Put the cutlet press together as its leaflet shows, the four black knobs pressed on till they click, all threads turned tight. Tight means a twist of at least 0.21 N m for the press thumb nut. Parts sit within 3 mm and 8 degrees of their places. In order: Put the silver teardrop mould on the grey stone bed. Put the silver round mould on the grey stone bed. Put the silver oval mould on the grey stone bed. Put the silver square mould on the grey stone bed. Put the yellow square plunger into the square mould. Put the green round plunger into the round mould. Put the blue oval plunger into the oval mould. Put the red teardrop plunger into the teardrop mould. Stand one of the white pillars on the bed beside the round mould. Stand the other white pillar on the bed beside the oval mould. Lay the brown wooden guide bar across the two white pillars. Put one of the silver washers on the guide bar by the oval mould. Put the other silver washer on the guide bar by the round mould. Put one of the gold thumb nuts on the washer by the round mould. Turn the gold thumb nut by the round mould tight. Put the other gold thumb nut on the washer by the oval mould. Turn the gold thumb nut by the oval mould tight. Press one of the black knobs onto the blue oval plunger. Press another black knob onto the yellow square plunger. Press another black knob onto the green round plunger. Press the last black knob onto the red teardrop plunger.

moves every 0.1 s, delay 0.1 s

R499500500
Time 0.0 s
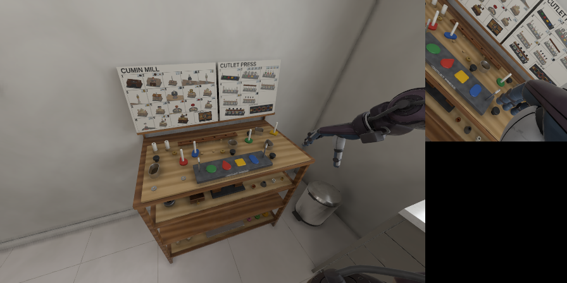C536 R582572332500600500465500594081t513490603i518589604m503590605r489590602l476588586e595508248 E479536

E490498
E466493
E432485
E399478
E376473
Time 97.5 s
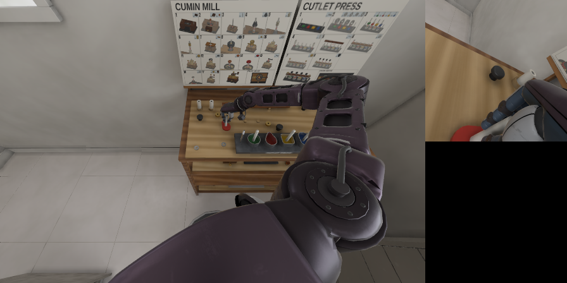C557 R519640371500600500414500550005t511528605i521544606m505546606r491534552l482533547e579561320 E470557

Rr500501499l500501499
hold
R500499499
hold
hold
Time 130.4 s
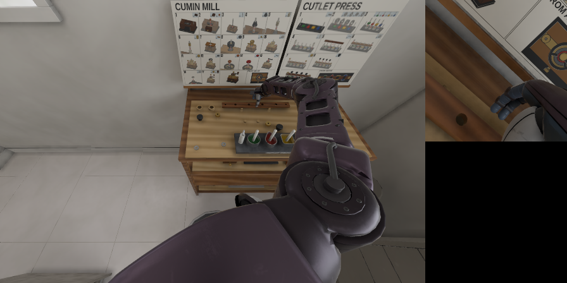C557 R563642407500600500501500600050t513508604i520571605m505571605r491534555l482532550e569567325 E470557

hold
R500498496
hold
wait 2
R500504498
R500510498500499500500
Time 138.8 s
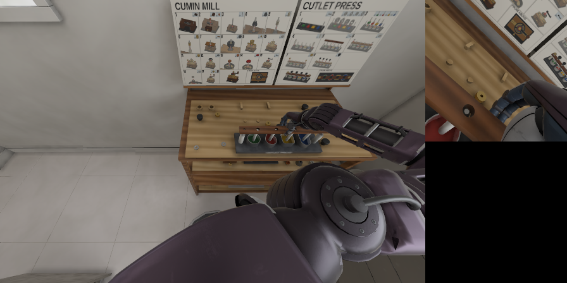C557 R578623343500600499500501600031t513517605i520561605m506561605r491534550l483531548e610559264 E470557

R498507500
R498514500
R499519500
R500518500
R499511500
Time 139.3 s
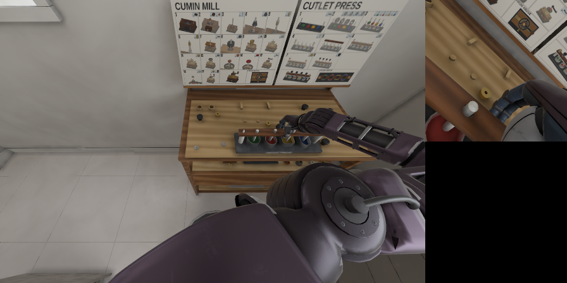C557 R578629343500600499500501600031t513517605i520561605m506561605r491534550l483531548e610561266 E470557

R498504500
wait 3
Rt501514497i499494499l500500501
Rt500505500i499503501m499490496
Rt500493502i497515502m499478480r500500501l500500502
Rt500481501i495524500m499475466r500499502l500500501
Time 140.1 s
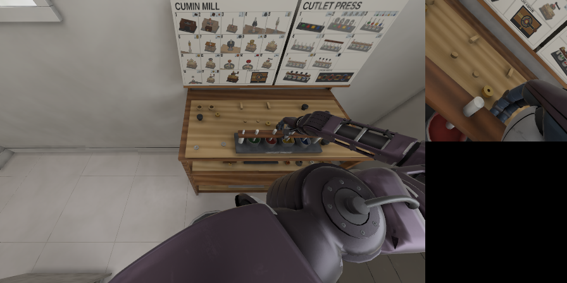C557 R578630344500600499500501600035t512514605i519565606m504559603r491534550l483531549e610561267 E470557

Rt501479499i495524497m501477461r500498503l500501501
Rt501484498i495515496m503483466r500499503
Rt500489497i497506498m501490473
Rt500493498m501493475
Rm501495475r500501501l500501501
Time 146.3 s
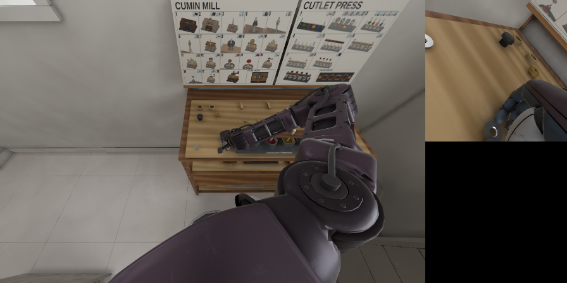C557 R516653343500600500466500594014t514518590i515551591m505537562r492534556l482533550e578567320 E470557

Rt500505499i500497498m500500497r500500497l500500498
Rl501500498
Ri501495498m500500497l501500498
Rt500503499i501495499m500500497r500500498l501500498
Rr500500498l500500498
Rm500500497r500500498l500500498
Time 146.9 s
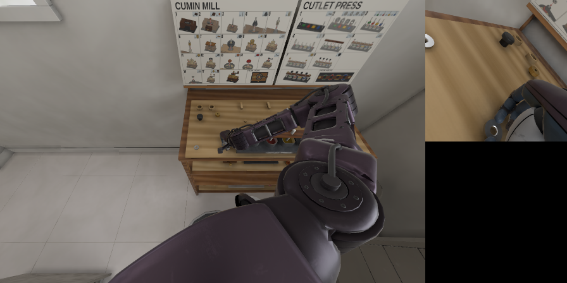C557 R516653343500600500466500594011t514521591i515552592m505537558r492534552l483533547e578567320 E470557

hold
R499496500i501495498m500500498r500500498l500501498
R500486500
R501474501
R503465500
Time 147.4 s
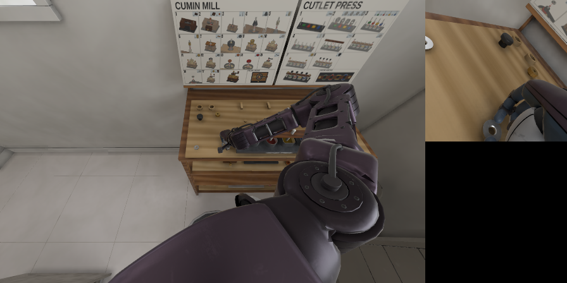C557 R516650343500600500466500594011t514522591i515553592m505537555r492534550l482534545e580565318 E470557

R506461499i500494497m500501499r500501499l500501499
R510461499
R515462499
R521463500
R528466499
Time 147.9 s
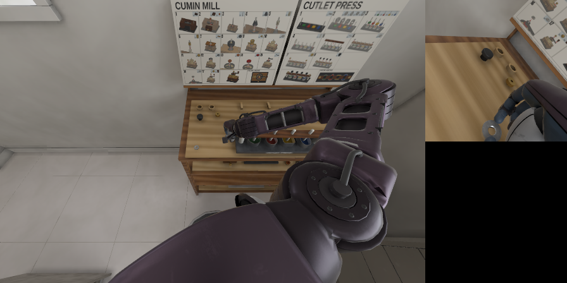C557 R521631343500600500466500594011t514522591i515552592m505538554r492535549l482535544e592558309 E470557

R534469500
R538473499
R543476500e527498449
R547481500e524502447
R550486500
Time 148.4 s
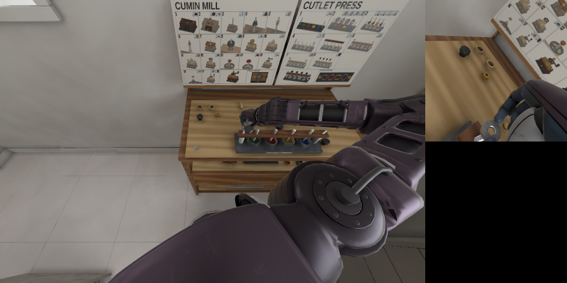C557 R539618343500600500466500594011t514522591i515552592m505538554r492535548l482535544e606556286 E470557

R552491500
R554493500
R556496500
R558498500e504490467
R558500501e502493474
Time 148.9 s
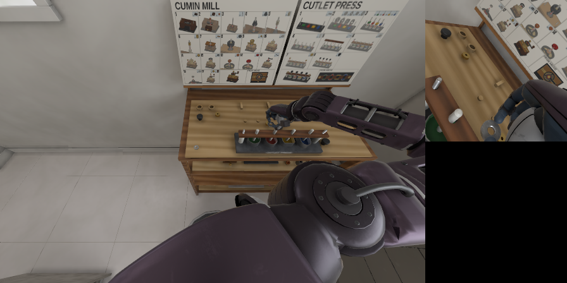C557 R566614343499600500466500594011t514522591i515552592m505538554r492535548l482535544e610552266 E470557

R558501501e501495480
R558501501500500499500e501500483
R559501500
R558502500
R558502500
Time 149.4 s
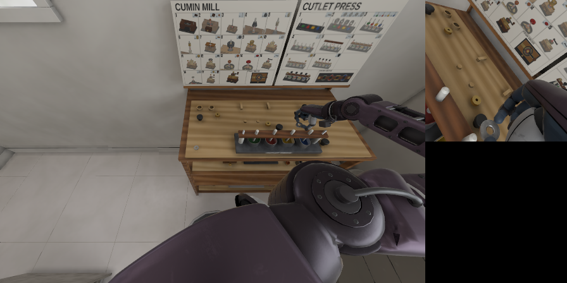C557 R595615343499600500466500594011t514522591i515552592m505538554r492535548l482535544e611553258 E470557

R557505500
R554510500
R544515501
R529519501
R514516501
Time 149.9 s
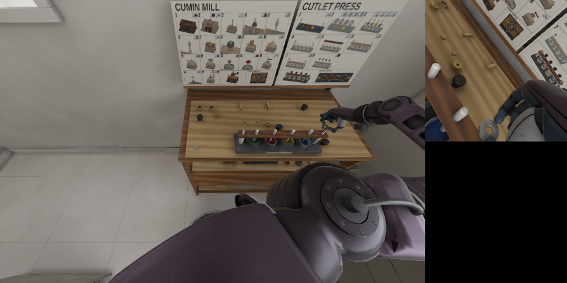C557 R619619343499600500466499594011t514522591i515552592m505538554r492535548l482535544e610560261 E470557

R504509500
Rt499501498i501496498r499501500
Rt499500499i501497499m500499501l500499501
Rm500499502r500500501
Rr500500502l500499502
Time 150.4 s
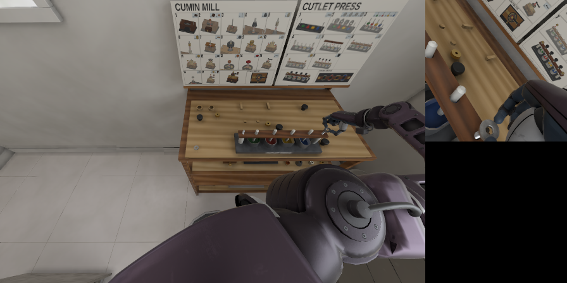C557 R623623343500600500466500594011t514521590i515552592m505537555r491535548l482534544e610563263 E470557

Rm500500502
hold
R498500501
hold
hold
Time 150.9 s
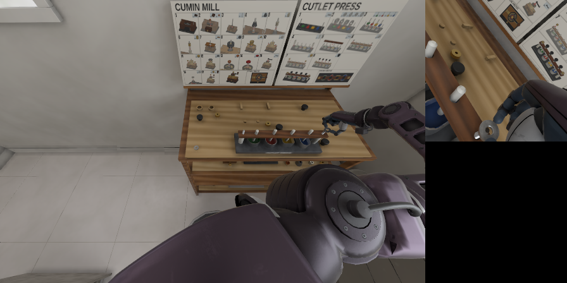C557 R623623344500600500466500594011t513521591i515551592m505537557r491535550l482534546e610563263 E470557

R498499500
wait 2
R498502501
R498506503
R498509503
R498511502
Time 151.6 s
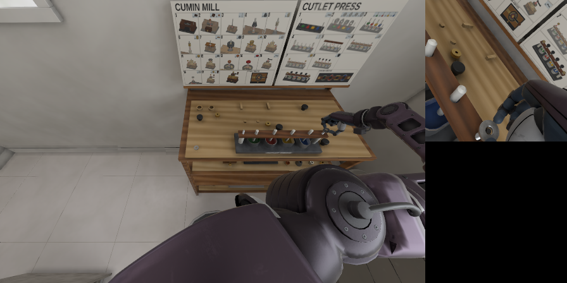C557 R623625344500600500466500594011t513521591i515551592m505537557r491535550l482534546e610563264 E470557

R498513500
R498513500
R498509500
Rt501502499i500496499
Rt501502499i500497499
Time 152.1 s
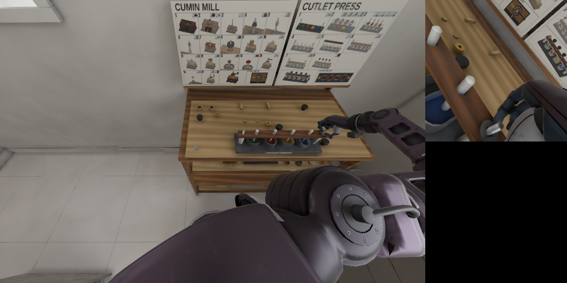C557 R623630344500600500466500594009t513522590i516550591m505537557r491535550l482534546e609566265 E470557

Rt501502500
Ri500498499
Rt500502500
Ri500497499
R499499499
hold
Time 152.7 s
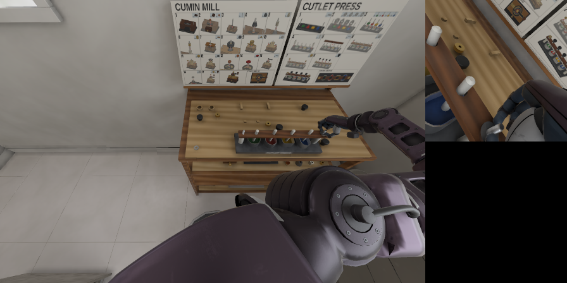C557 R623630344500600500466500594006t514525590i515549592m505537557r491535550l482534546e609566265 E470557

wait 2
Rt501501500i501496499
Rt501502500
Rt501503499i501495498m500500499r500500499l501500499
R499500498t500503499m500500498l501501499
Ri501494497r500500498
Rt500502499l500501499
hold
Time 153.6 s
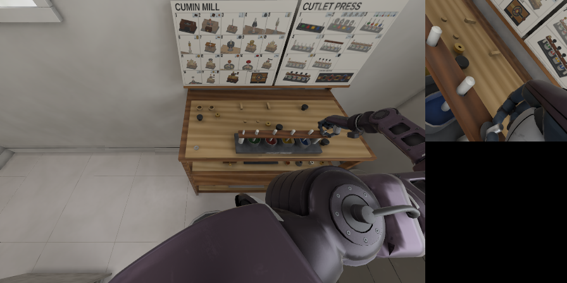C557 R623630344500600500466500594005t514526590i515549592m505537555r492535549l482535545e609566264 E470557

Rm500501499l500500499
hold
hold
Rr500501500
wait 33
Rt500501500i500495498
Ri500498499
Rt500499500i500501500
Rt500497500i500503500
Rt500495501i500505500
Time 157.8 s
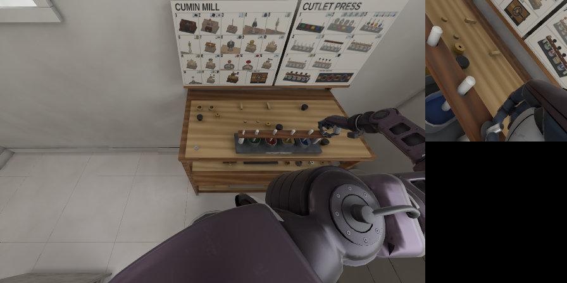C557 R623630344500600500466500594007t514525590i515551592m505538554r492536548l482535544e609566264 E470557

Rt499489501i499514499m500499503r500499502l500500501
Rt499489501m500500505r500498503l501498503
Rt499488501i499508499m500500505r500499502l500498505
Rt500498500m500500505r500498503l500499504
Rt500502499i499499500m500499504r500499503l500500503
